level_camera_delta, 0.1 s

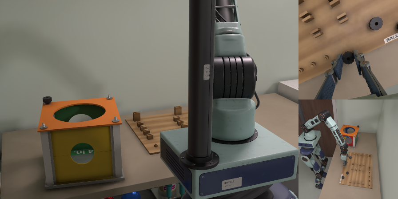R 223 641 1443, -1 100 1, 99 0 11, 31. Base. Camera 696, -1 33 94, 100 2 0

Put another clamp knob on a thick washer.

R489461471500477500469 B500500500
